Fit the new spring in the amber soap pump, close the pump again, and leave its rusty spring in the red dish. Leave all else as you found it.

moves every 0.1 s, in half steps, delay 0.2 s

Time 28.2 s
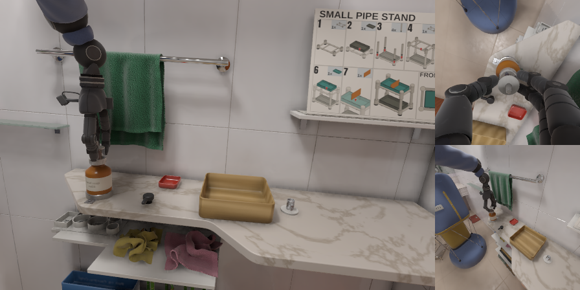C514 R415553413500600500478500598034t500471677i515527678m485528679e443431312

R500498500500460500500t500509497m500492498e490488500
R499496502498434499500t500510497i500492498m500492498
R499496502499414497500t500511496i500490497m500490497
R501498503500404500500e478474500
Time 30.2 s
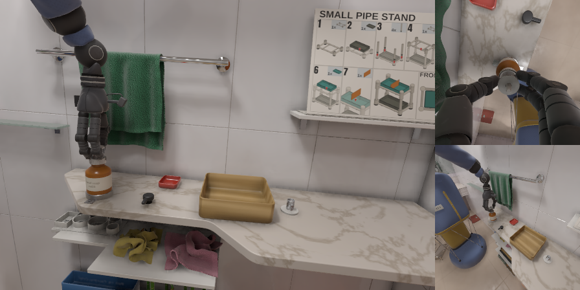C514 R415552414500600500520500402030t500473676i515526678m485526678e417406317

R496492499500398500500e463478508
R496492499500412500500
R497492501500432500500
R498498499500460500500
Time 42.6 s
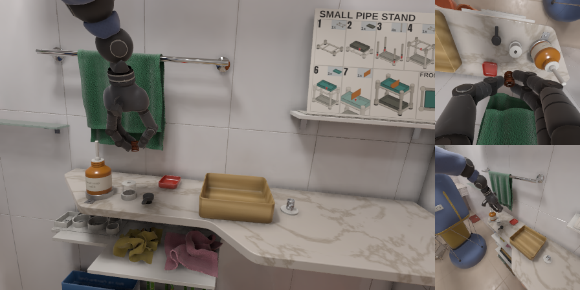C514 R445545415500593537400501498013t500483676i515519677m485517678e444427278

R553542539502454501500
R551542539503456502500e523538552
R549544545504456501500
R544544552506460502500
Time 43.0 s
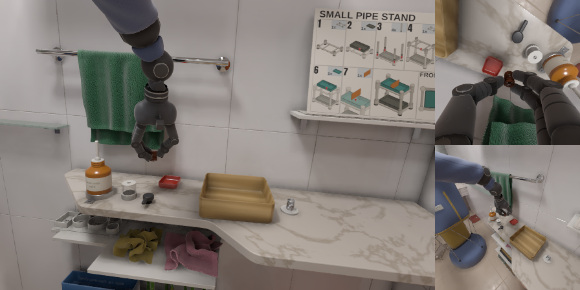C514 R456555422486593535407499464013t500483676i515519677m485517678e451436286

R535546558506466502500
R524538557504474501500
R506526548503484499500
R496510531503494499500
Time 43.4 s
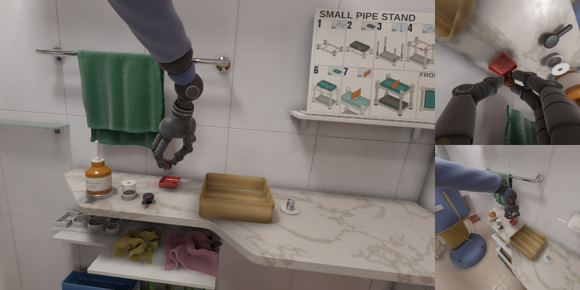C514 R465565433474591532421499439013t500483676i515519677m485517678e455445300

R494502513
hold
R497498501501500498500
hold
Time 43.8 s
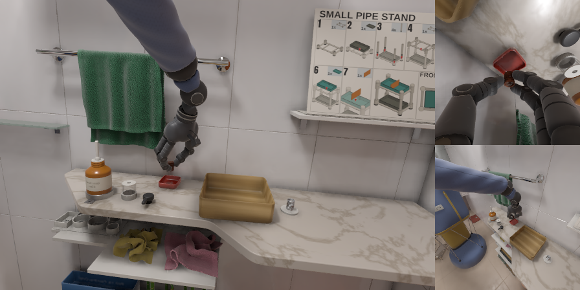C514 R465567438472591532424500435013t500483676i515519677m485517678e455448308

hold
R501514503
R501532503
R501544503
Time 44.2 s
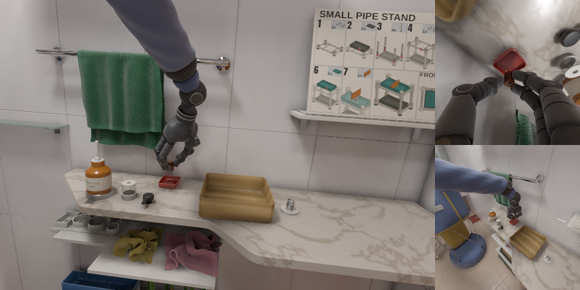C514 R465567439473591532424500435013t500483676i515519677m485517678e456448307

R499546502e511526512
R497538501
R496526502500500500500
hold
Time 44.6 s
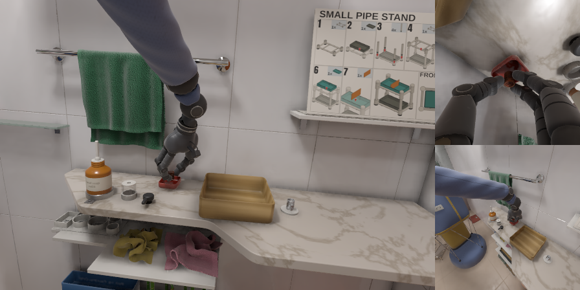C514 R466577439473591532424500435013t500483676i515519677m485517678e458453309

R499504502
hold
Rt500502499m500497499
Ri500498499
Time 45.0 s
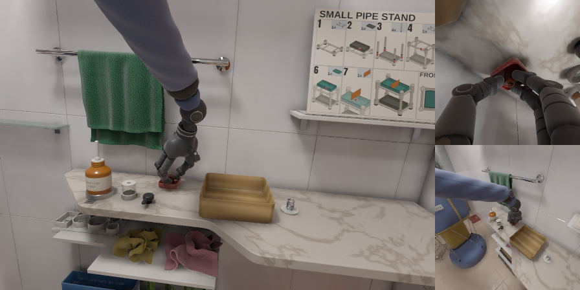C514 R466579439472591532424500435013t500483676i515518677m485517678e458455310

Rt500501500i500499500m500499500
Rt500499500i500501500m500501500
Rt500498500i500503500m500503500
Rt500497500i500504500m500504500
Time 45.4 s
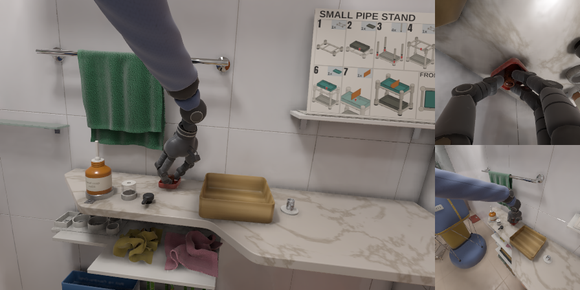C514 R466579439472591532424500435014t500482676i515518677m485517678e458455310

hold
Ri500504501
Ri500504501
R497496501i500505501
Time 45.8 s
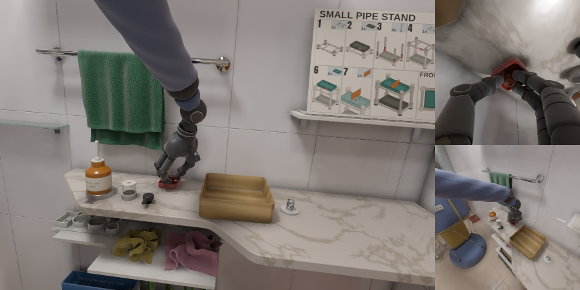C514 R466579439472591532424500435018t500479676i515519677m485520678e458455310

R497480501i500505501
R500458500i500504501
R508440498501496496500t500499500i500500501m500501500
R520432492500492493500t500498500i500498500
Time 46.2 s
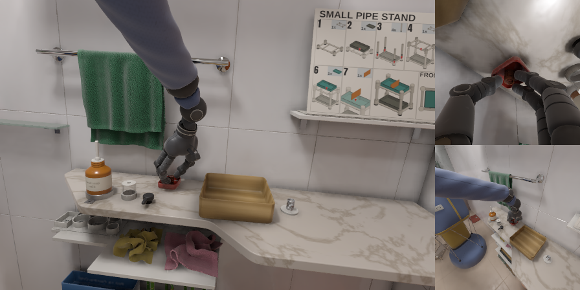C514 R466578439472591532424500435021t500479676i515523677m485521678e458454310

R543438483499488487500i500498500m500502500
R565450476500484483500e471452504
R574460473500480478500
R575468471498478474500
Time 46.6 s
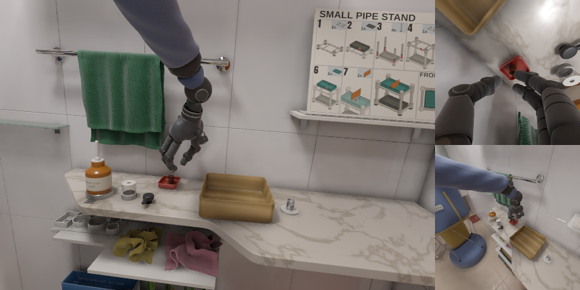C514 R471566437476592531428504431023t500477676i515523678m485522678e454445308

R572476472496476473500
R572480472498474472500
R572484472496472471500
R572484472494472469500e487488515
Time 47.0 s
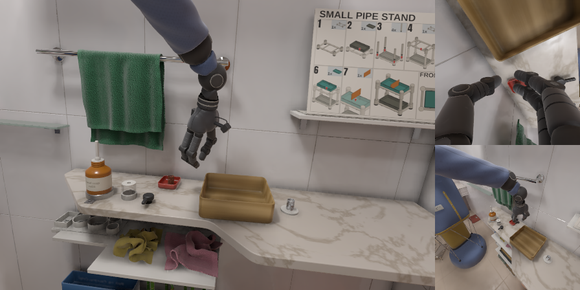C514 R490559429489596527444516419024t500477676i515522678m485523678e447436310

R569488474493472471500e502506508
R570492472491472470500e511514502
R570494472490472472500e512518503
R570496472489472470500e515522503
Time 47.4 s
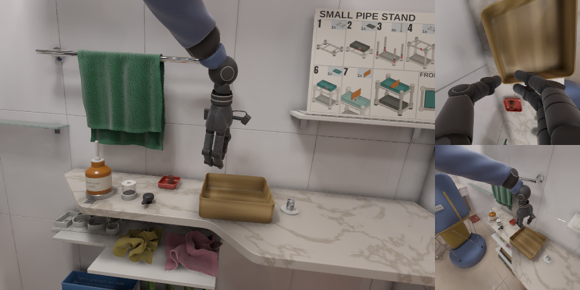C514 R506556423503597523467523408024t500477676i515522678m485523678e444432312

R570500472488474472500e517526504
R569502474486474474500e521530502
R572504472486474474500e525536503
R572508472486474474500e528542498
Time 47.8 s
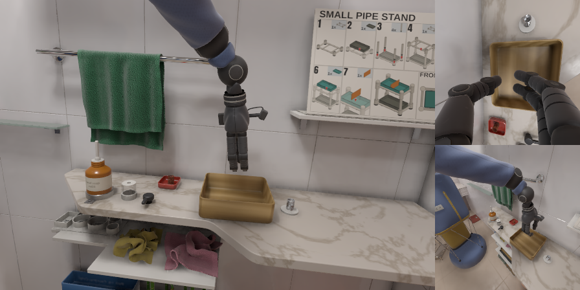C514 R522556417519597518491520402024t500477676i515522678m485523678e446435311

R575512471485476475500e532550495
R576518470486478478500e528546502
R575528471486482481500e530554501
R566536475490484483500e537564496
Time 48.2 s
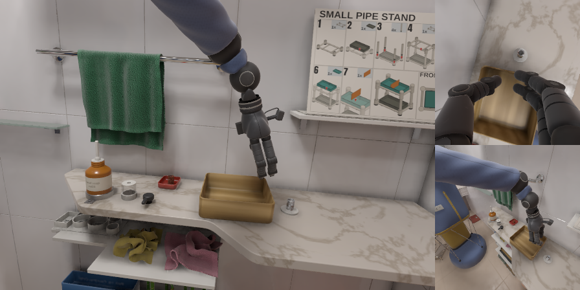C514 R539558410532594513513510401024t500477676i515522678m485523678e452443310

R546540483492490487500e534562492
R523536491496494492500e524546500
R506520499e512526503
R499504502e505514506
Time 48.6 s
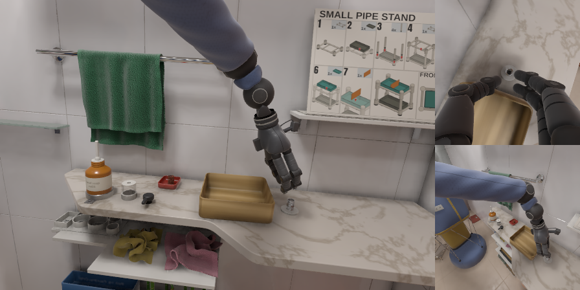C514 R552566405540591511524501403024t500477676i515522678m485523678e458453309

Re504510505
hold
R499500502t500495500i500505500m500504500
R505506503500504500500t500493500i500506500m500506500
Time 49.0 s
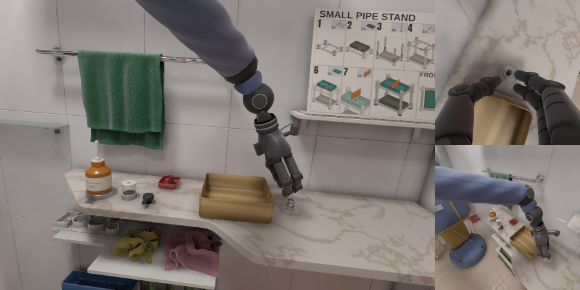C514 R552567405541591511524500403024t500477676i515522678m485523678e459455308

R511514505498510499500
R519526508498518499500
R519532511500524500500
R515532506500520500500
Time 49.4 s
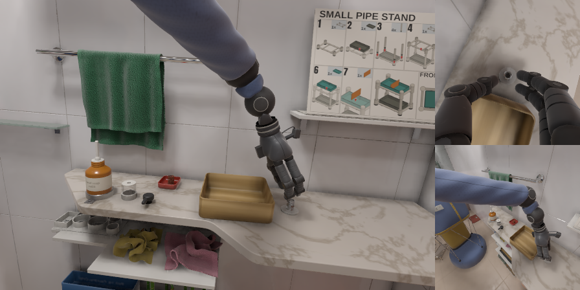C514 R554570406541591508520500402035t500470676i515528678m485528678e459457311

R507528505498512499500
R502522501
R498520503501502498500
hold
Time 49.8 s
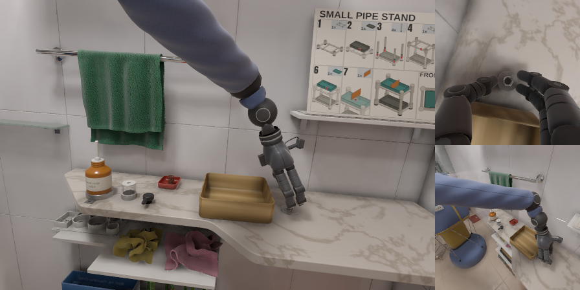C514 R558576407542591503508500400036t500470676i515528678m485529678e461465318

hold
hold
R497498501
hold
hold
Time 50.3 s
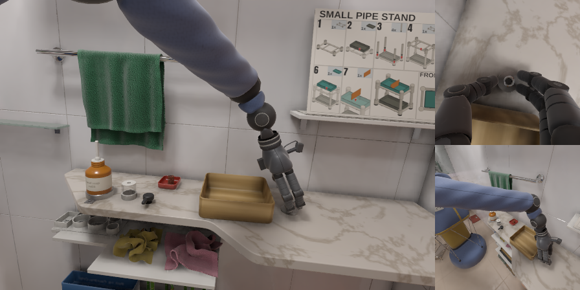C514 R558579407542591503507500400036t500470676i515528678m485529678e461466318

hold
R497496501
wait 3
Rt500508500i500492500m500492500
Rt500511500i500488500m500488500
Rt500511500i500488500m500488500
Rt500501500i500499500m500499500
Rt500504499i500497499m500497499
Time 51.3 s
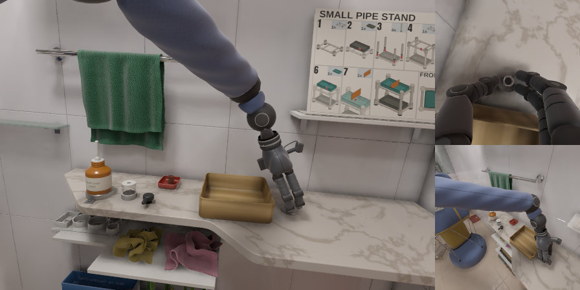C514 R558579407542591503507500400025t500476676i515523678m485523678e461466318

Rt500504499i500497499m500497499
Rt500505499
hold
R497486501t500504499i500497499m500497499
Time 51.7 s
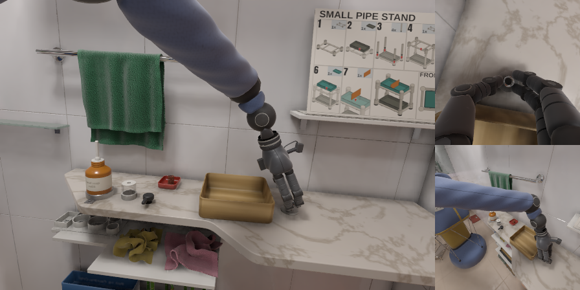C514 R558579407542591503507500400014t500481676i515517678m485518678e461466318

R497466501
R486440503499498502500m500496499
R464420502499494502500
R442412504499490502500
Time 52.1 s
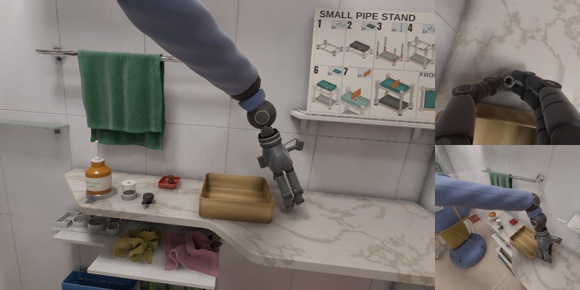C514 R558576407542591503507500400013t500482676i515517678m485518678e461465318

R427416504498488503500
R416426506498486503500
R411434507498486503500
R406438506497484505500
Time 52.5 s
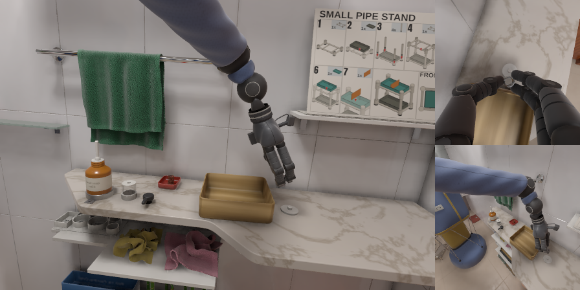C514 R547559407541591505514499401013t500482676i515517678m485517678e456451312

R403444507497482505500e473448472
R402448506498480506500e473450469
R400450504498480506500
R400454504497478505500
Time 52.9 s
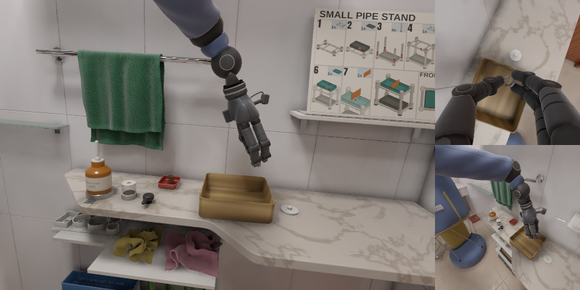C514 R527547408539592508525498403013t500482676i515517678m485517678e450438304

R399456506497478505500
R398460508498478506500
R396460507498478506500
R397464505499476504500
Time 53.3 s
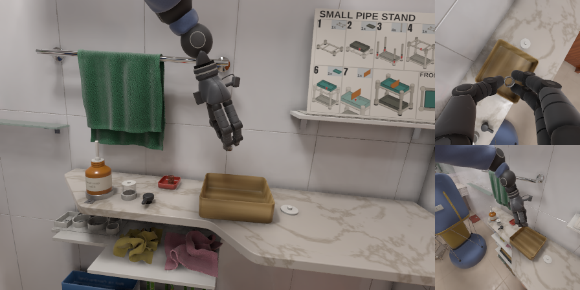C514 R506537409535593513540497408013t500482676i515517678m485517678e444428297

R396466507499476504500e478470473
R396468507499476504500
R393470507498476503500
R393474507501478503500
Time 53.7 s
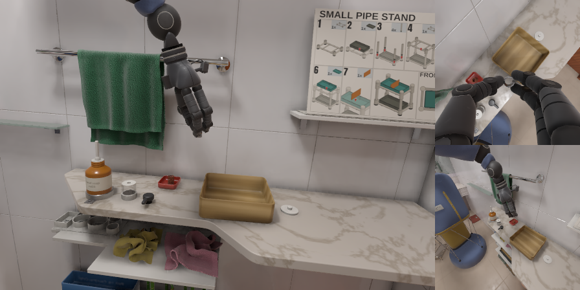C514 R485529410530594518555498417013t500482676i515517678m485517678e438420290

R393476507501478503500
R393478507501478503500e481482485
R392482509501478503500e481482489
R390488509501480503500e486486493
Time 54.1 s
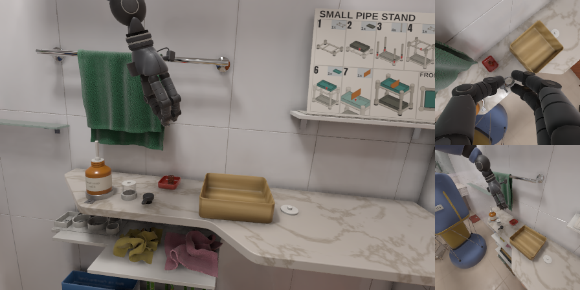C514 R462523411526594523568499427013t500482676i515517678m485517678e433415285

R388494508501482503500e488488497
R389502507501482503500e489492505
R391512508501484503500e493494510
R397530509502486501500
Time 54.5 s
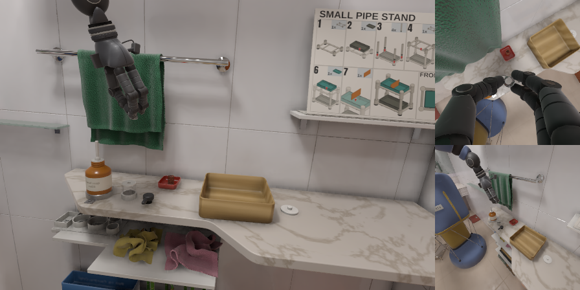C514 R439521412522594527578499438013t500482676i515517678m485517678e428410283

R412550508500488500500
R441558505499492502500
R471554504501494503500
R489536502
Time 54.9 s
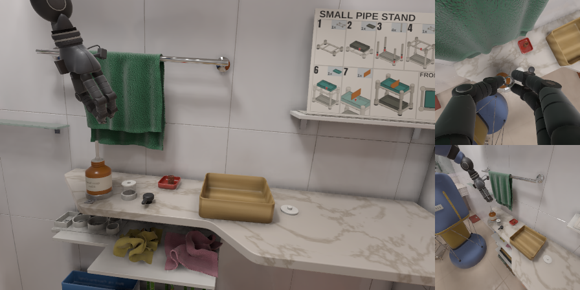C514 R418527413520594529584499446013t500482676i515517678m485517678e427409288

R496514499
hold
hold
hold
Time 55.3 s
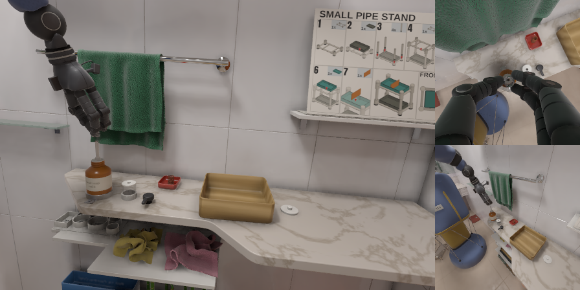C514 R414535413518594530586500448013t500482676i515517678m485517678e431412292

hold
hold
R499508502
R498518503
R498526503
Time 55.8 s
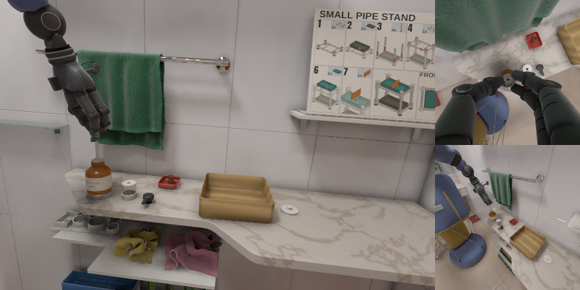C514 R414535413518594530586500448013t500482676i515517678m485517678e431413292

R497530501e507510515
R497534501
R496538502
R499542502
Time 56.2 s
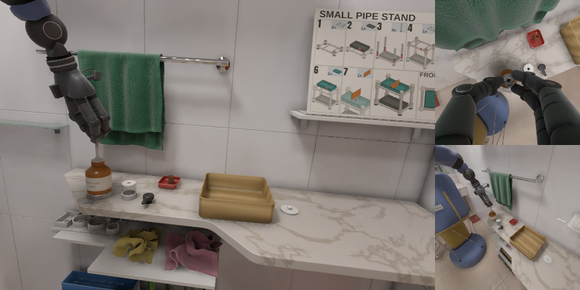C514 R414541413518594530586500448013t500482676i515517678m485517678e432415294

R499542502
R497532501
R496520502
R496510502
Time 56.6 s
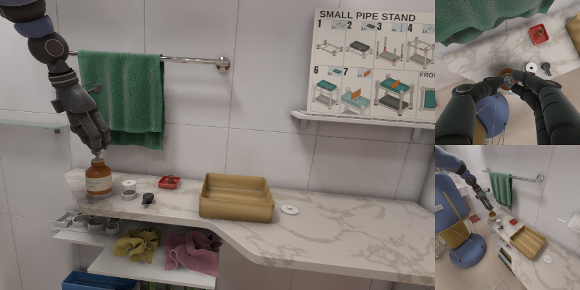C514 R414550413518594530585500448013t500482676i515517678m485517678e436419298

R497502501
hold
hold
Rt500503499i500498500m500497499
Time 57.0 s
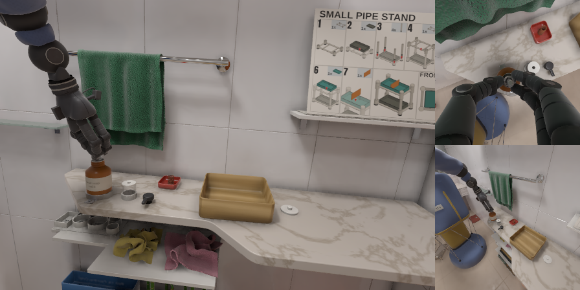C514 R414553413518594530586500448013t500482676i515516677m485517678e437420300

Rt500501500i500499500m500499500
Rt500499500i500501500m500501500
Rt500498500i500502500m500502500
Rt500496500i500504500m500504500
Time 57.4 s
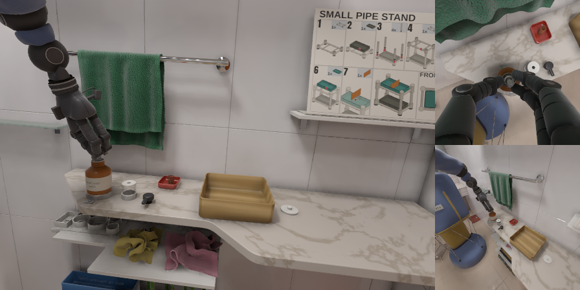C514 R414553413518594530586500448013t500482676i515517678m485517678e437420300

Rt500495500i500505500m500505500
Rt500491500i500509500m500509500
Ri500508500
Rt500495500
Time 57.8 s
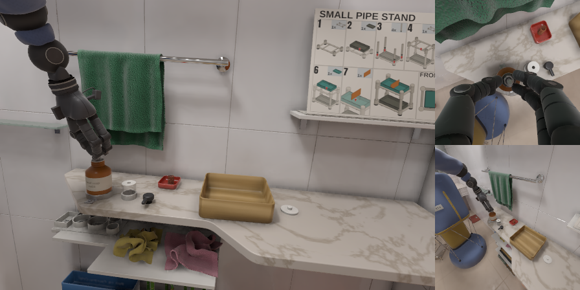C514 R414553413518594530586500448020t500478676i515520678m485521678e437420300

hold
R499496502t500499500m500501500
R499480502i500501500
R499462502
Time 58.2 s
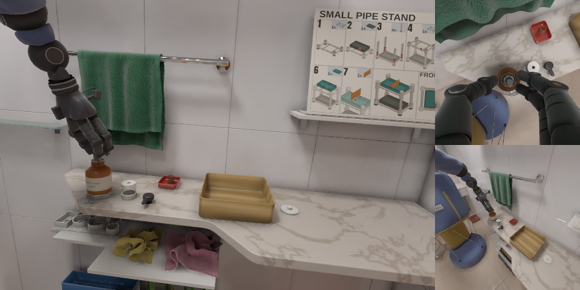C514 R414553413518594530586500448035t500471676i515528678m485528678e437420300

R496444502e475472476
R496436502
R503442507499504502500
R513460513498510503500
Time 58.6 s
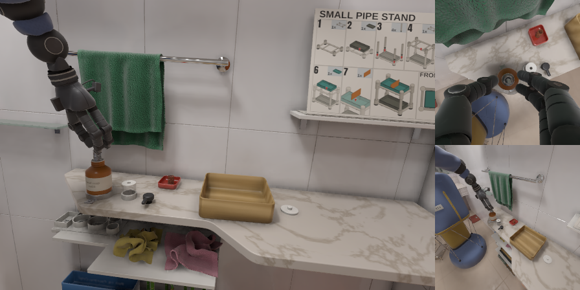C514 R414546413518594530586500448036t500470676i515528678m485528678e434417296

R528486516497516508500
R541508514494522513500
R548528508491532516500
R548540504490540518500
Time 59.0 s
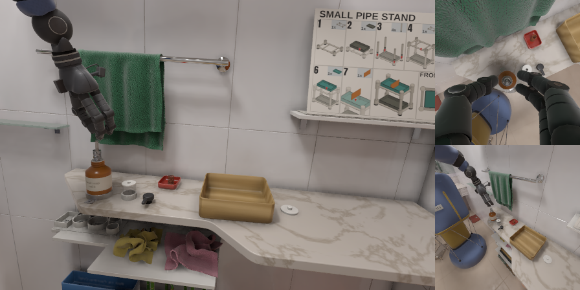C514 R417537415517595528582502443036t500470676i515529678m485528678e432414295

R545546502488546518500e531538533
R542548499488546518500e528540536
R537552499487546515500e527542538
R535556495487546513500
